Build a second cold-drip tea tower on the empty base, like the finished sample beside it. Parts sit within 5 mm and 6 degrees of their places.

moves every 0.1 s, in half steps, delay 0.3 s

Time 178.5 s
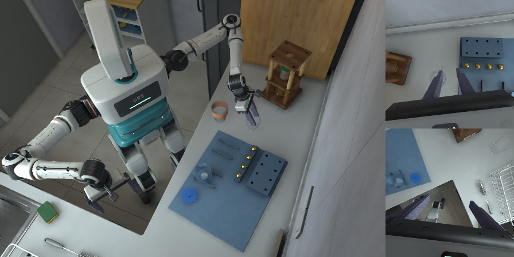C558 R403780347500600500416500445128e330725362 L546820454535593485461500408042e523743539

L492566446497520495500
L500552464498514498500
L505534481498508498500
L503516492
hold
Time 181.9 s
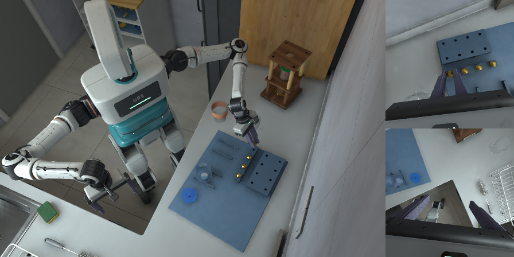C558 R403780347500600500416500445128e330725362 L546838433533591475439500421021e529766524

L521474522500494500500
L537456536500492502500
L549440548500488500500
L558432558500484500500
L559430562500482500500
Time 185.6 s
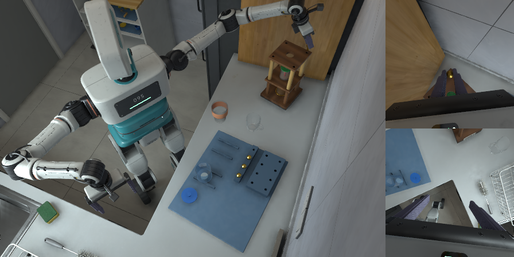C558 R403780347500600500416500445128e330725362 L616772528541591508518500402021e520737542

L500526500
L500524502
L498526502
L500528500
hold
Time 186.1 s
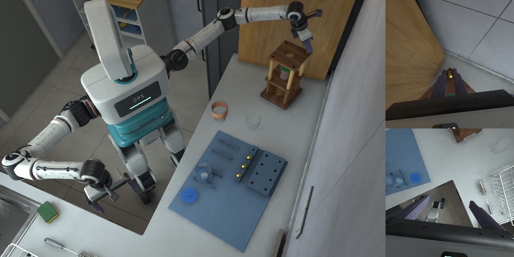C558 R403780347500600500416500445128e330725362 L616778528542590508518500402021e518737544

hold
hold
hold
hold
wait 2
L502518498
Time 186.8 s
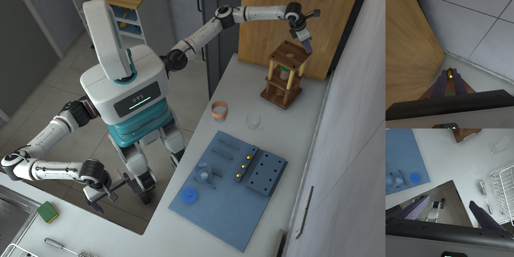C558 R402780346500600500416500445128e330725362 L616778528544590507518499402021e517736545

L502512500
L502504500
L500496500
L500494500
L500494500
hold
L500498500
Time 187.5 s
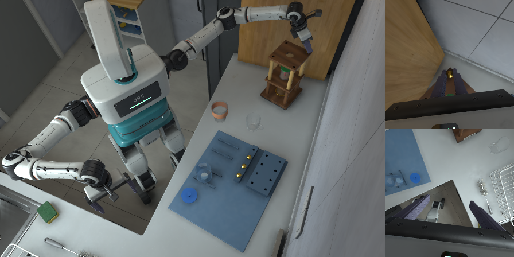C558 R403780347500600500416500445128e330725362 L616778528542591508518500402021e518737544

hold
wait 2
L500502502
L499504504
L498510502
L498516500
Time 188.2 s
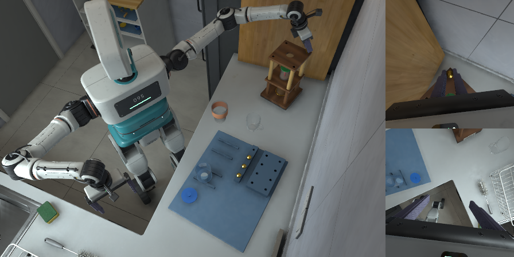C558 R403780347500600500416500445128e330725362 L616777528542591508518500402021e518736544

L500518500
L500516500
L498510500
hold
hold
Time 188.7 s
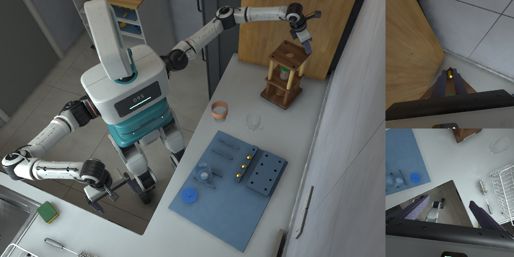C558 R403780347500600500416500445128e330725362 L616781528542590508517500402021e517736545

hold
L502502500500500500515
hold
hold
hold
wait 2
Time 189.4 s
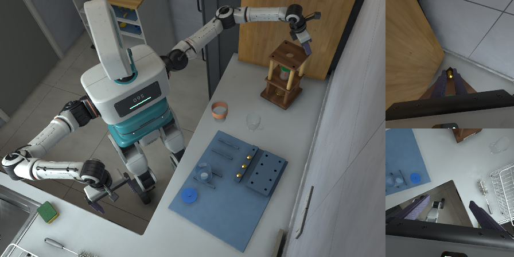C558 R403780347500600500416500445128e330725362 L616782528542590508518500402022e517736545

L496492499
L490476498
L479460493500500500506e497498506
L466450482500502502500e491492509
L453456462500506502500e481484515
L440474442500510500500
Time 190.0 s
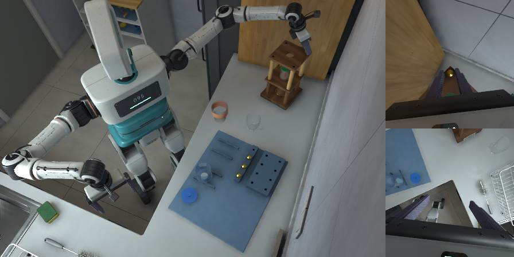C558 R403780347500600500416500445128e330725362 L614778528542590508518501402036e517735545

L433496425500512502500
L432516418500514502500
L435530415499516504500
L437536415497518504500
L438544417497518504500
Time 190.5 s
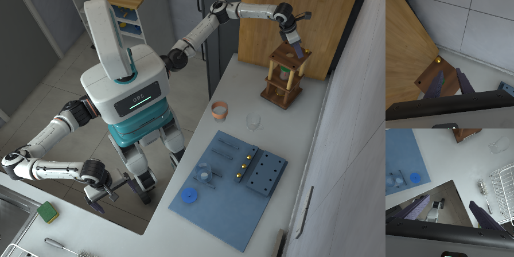C558 R403780347500600500416500445128e330725362 L599771514542591505510501400042e511731550

L440548420499518504500e504510499
L442552420499520504500e509512495
L444554422499522504500e511512494
L443556424500522502500e514510490
L445560426500520502500e518514487
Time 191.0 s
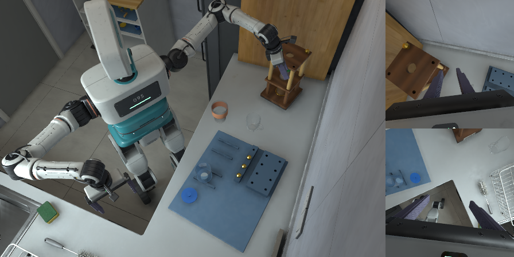C558 R403780347500600500416500445128e330725362 L582782491540591498493501400042e509731552

L445562426499520504500e525520480
L447562427499522504500e528524476
L447562427499522504500e531530472
L445562428499520504500
L445560428500520502500
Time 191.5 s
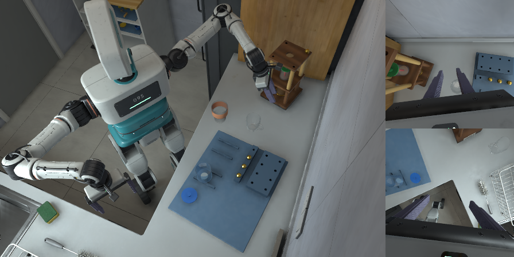C558 R403780347500600500416500445128e330725362 L567799471537592491474501404042e514735548

L447562429500520502500
L447562427500518502500
L447560427502518502500
L447560427502516502500
L449560427500516502500
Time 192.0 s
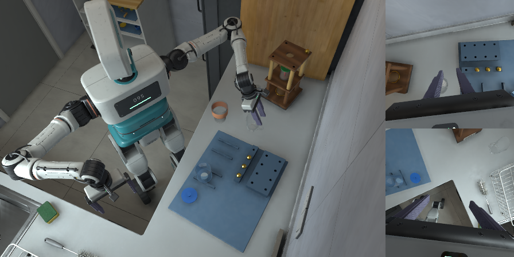C558 R403780347500600500416500445128e330725362 L552816451533593484456500410042e524746538

L453562428500514502500
L461564429500512500500e509560433
L471562441500510500500
L488550462500508500500
L497536481
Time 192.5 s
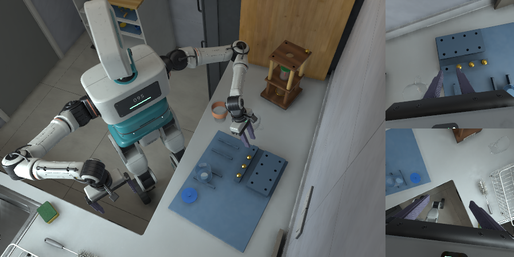C558 R403780347500600500416500445128e330725362 L538833430528594481443500418042e530766520

L501516492
L500504498
hold
hold
L500500500
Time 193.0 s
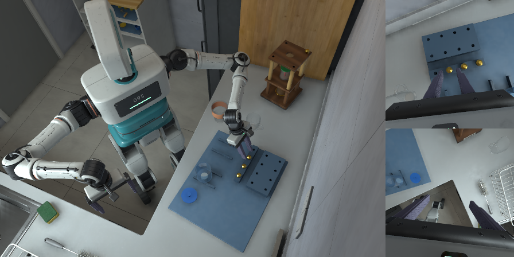C558 R403780347500600500416500445128e330725362 L536843423527594480439500420042e531774510

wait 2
L507516497
L511530494500502502500
L511536494
L511532494
L507518497
L502506498
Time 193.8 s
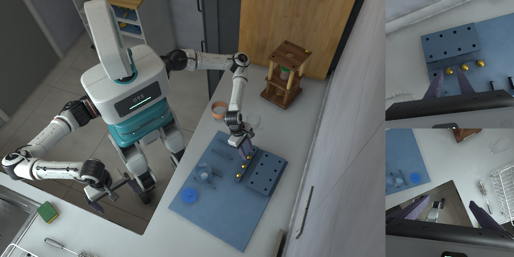C558 R403780347500600500416500445128e330725362 L537846422527594479439500421042e530775510

L500500500
L500500500500500500460
L500500500500500500460
L500500500500500500460
hold
hold
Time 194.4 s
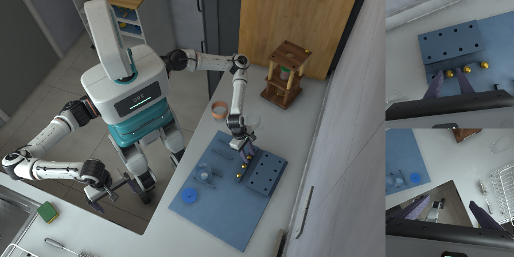C558 R403780347500600500416500445128e330725362 L538851421526594479439500421042e530777509

L500500500500500500479
L500496500
L500476500
L500454500
L500444500
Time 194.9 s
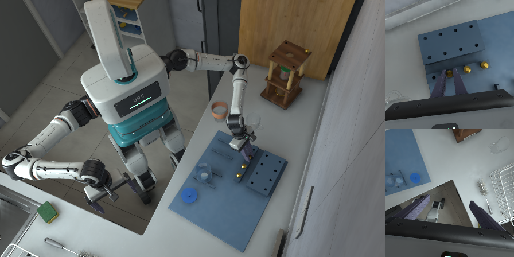C558 R403780347500600500416500445128e330725362 L538851421526594479439500421021e530777509

L500448500
L500468500
hold
hold
hold
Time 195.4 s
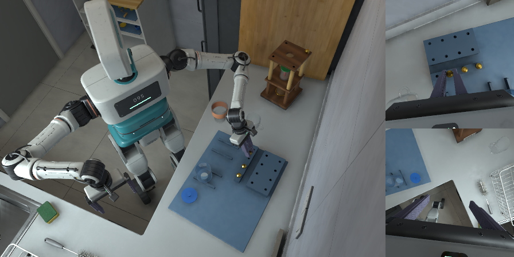C558 R403780347500600500416500445128e330725362 L538839421526594479439500421021e531773510

L506490511500498500500
L512476526500496500500
L517458545500494500500
L522444562500492500500
L529436573500488500500
L530434576500486500500
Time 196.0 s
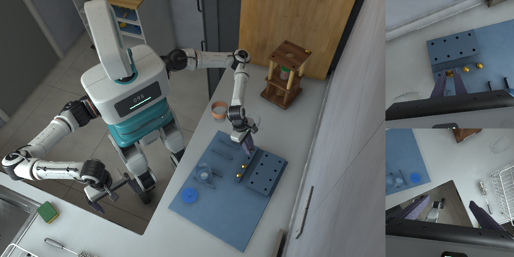C558 R403780347500600500416500445128e330725362 L540836424527594480440500420021e531771512

L530434578500484500500
L532434578502484500500
L534434578502482500500
L534436578500482500500
L534438580500480500500
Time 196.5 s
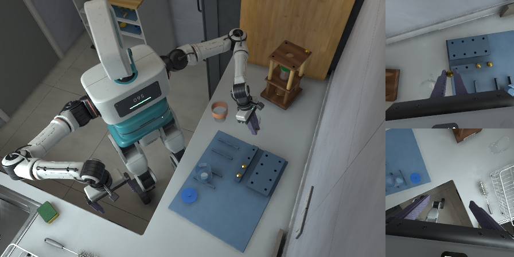C558 R403780347500600500416500445128e330725362 L547819443529594482449499414021e528754531

L533438582500480500500
L534438580500478500500
L536440581502478500500
L537442583502478500500
L537442585502476500500e461478528
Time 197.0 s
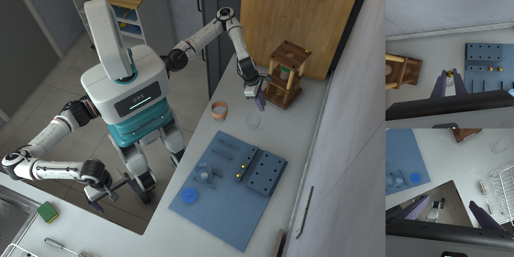C558 R403780347500600500416500445128e330725362 L556801465532594487465499406021e516736547

L537444585500476500500e466486523
L539446585500476500500e468488521
L539448587502476498500
L539450587502476498500
L540454589502478500500
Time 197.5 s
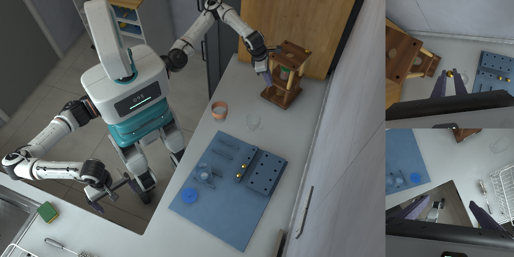C558 R403780347500600500416500445128e330725362 L566785488533594495486499401021e504729555

L540456589500478500500
L542460590500478498500
L542464592502478498500
L544472594502480498500
L546480594502482498500
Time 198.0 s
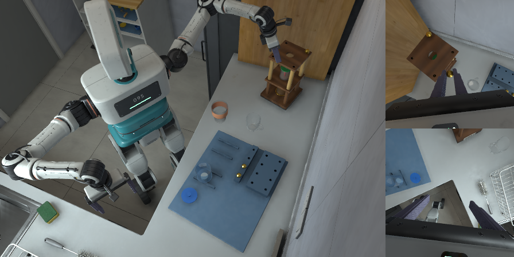C558 R403780347500600500416500445128e330725362 L577772513533594502508499400021e498725558

L544498592500484500500e513508494
L541514584500486500500
L531528560502490498500
L519532535502494498500
L510522516
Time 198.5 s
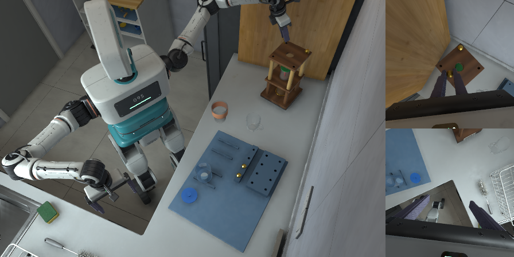C558 R403780347500600500416500445128e330725362 L589766538532594508526499403021e500724557

L503510505
hold
hold
hold
hold
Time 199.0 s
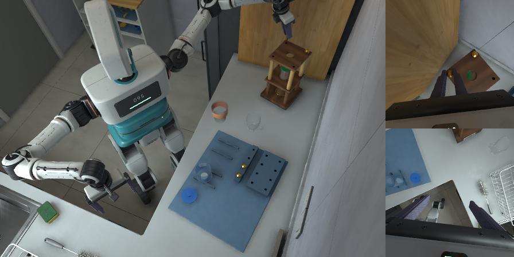C558 R403780347500600500416500445128e330725362 L594772548532594510531499405021e501727557

hold
L498510498
L496520497
L498522500
L500522500
L500524498
L500526500
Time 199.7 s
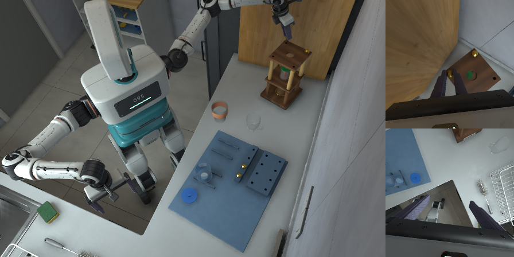C558 R403780347500600500416500445128e330725362 L593774547532594510531500405021e500727557

L500524500500500498500
L498520500
L500512500
hold
L500502500
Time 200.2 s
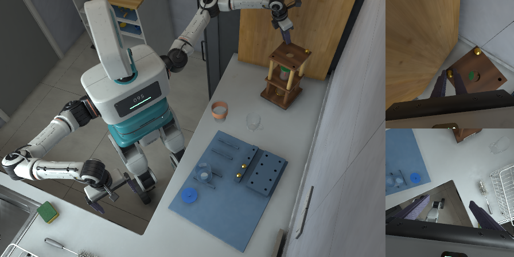C558 R403780347500600500416500445128e330725362 L593781547533594510531499405021e499728559

hold
L500502500500500500515
hold
hold
hold
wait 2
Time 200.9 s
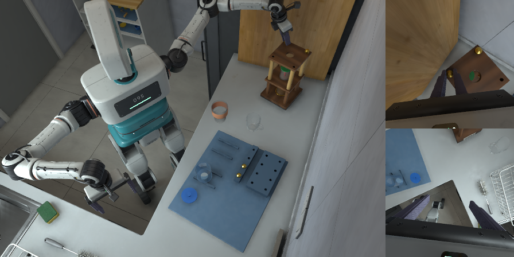C558 R403780347500600500416500445128e330725362 L593782547533594510531499405022e499728559

L498496500
L494482499
L489466494500500500506
L477450482500502500500e496490501
L467444464500504500500
L459460439500508500500
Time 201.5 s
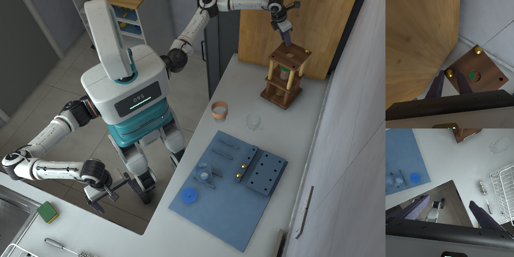C558 R403780347500600500416500445128e330725362 L593781547533594510531499405036e499728559

L453486416500512502500
L453510403500514502500
L455526404500516500500
L457536404500518500500
L459542404498518502500e512514498
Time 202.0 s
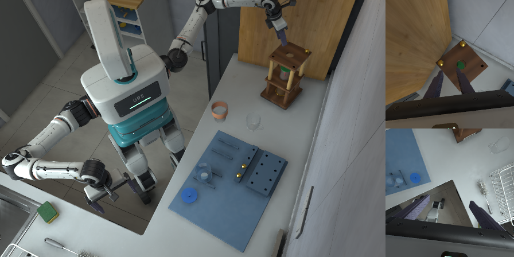C558 R403780347500600500416500445128e330725362 L583770534534594509525500403042e495725560

L458548406498520502500e519516495
L460550407498522502500e524514490
L460552409500522502500e529512486
L460552409500522500500e533514483
L460552411500522500500e538518480
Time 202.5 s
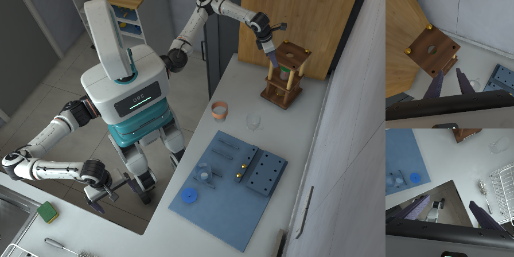C558 R403780347500600500416500445128e330725362 L571780508535594503509500400042e497726560

L458554410498522502500
L458554410498522502500
L460552411500522500500
L460552411500522500500
L458552410498522502500
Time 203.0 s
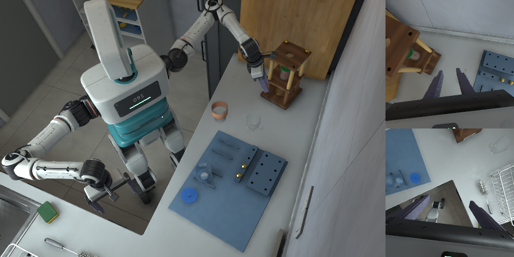C558 R403780347500600500416500445128e330725362 L560794483534594496488500401042e507731554

L456552410498522500500
L457552412500522500500
L457552412500522500500
L457552412500520500500
L455552412500520500500
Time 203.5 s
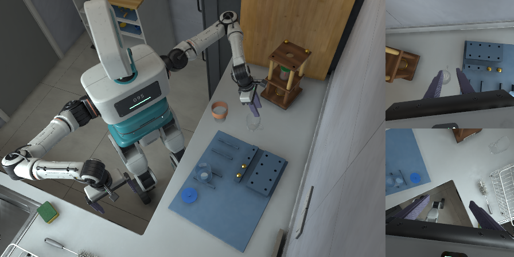C558 R403780347500600500416500445128e330725362 L549809458533594489468500405042e522743540

L458552410498518500500
L459554413498516500500
L459556414500516500500e505558418
L465560417500514500500
L472560423498512500500
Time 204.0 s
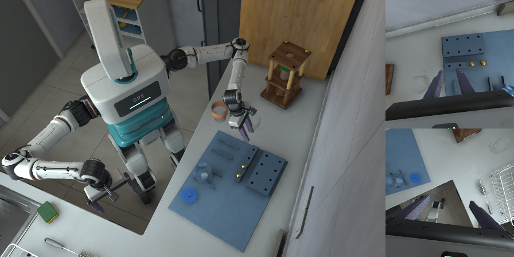C558 R403780347500600500416500445128e330725362 L537823434530594483451500413042e531764518

L482556445498510500500
L495546469498506500500
L500526486
L501510496500502500500
hold
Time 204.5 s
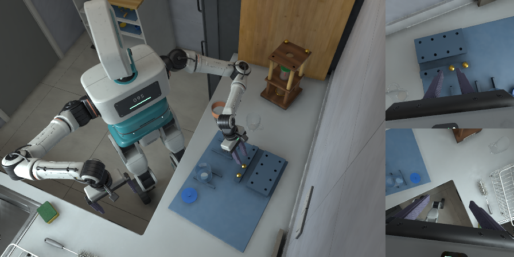C558 R403780347500600500416500445128e330725362 L528839413528594480440500420042e530778499

hold
hold
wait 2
L507514497
L513528494
L513534494
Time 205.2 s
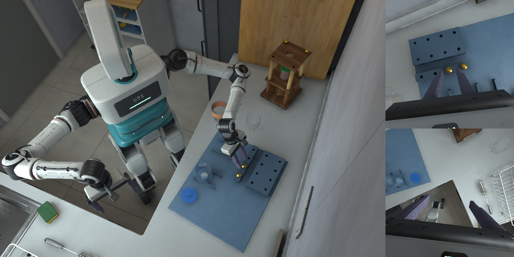C558 R403780347500600500416500445128e330725362 L528843411527594479439500421042e530780497

L511532494
L507520497
hold
hold
L500500500498500500460
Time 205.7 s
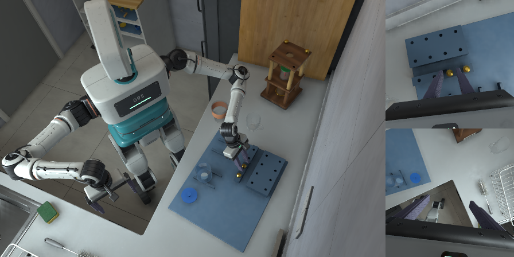C558 R403780347500600500416500445128e330725362 L531850410527594479439500421042e529782497

L500500500500500502460
L500500500500500500460
L500500500500500500470
hold
hold
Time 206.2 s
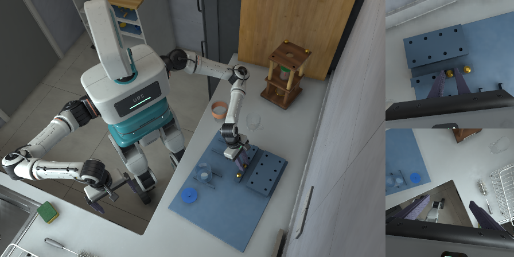C558 R403780347500600500416500445128e330725362 L531850409527594479439500421021e529782497

L502496500
L502478500
L500456500
L498444500
L498448500
L500468500
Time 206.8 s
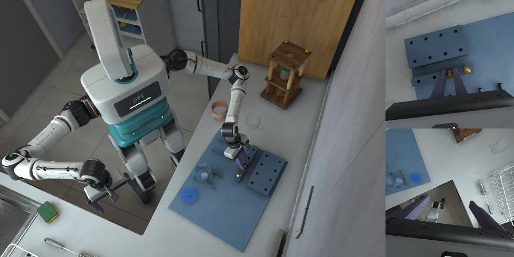C558 R403780347500600500416500445128e330725362 L531848410527594479439500421021e529781497

hold
hold
hold
L509490509500498500500
L516478525
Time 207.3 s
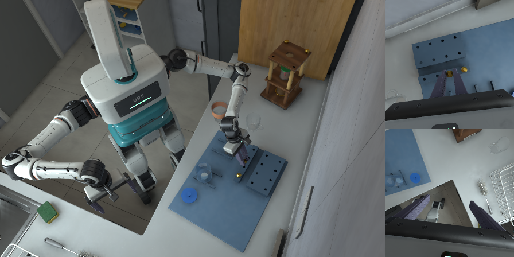C558 R403780347500600500416500445128e330725362 L531838410527594479439500421021e530778497

L528460543500496500500
L538448557500492500500
L544442566500490500500
L548440570500490500500
L548438570500488500500
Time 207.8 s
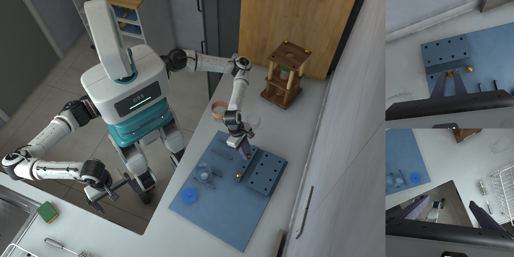C558 R403780347500600500416500445128e330725362 L536832417527594480441500419021e532774502

L548436570502486500500
L550438571502486500500
L549438573500486500500
L549438573500484500500
L549440573500482500500
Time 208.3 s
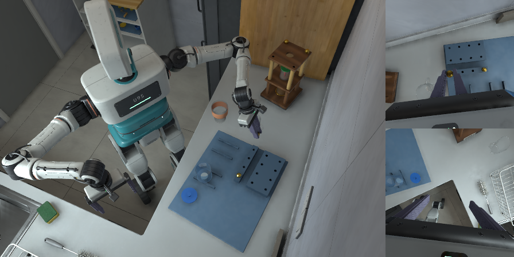C558 R403780347500600500416500445128e330725362 L549815436529594483451500413021e531760521

L549442573502480500500
L549442575502480500500
L549440575500480500500
L551442575500480498500
L551444575502480498500
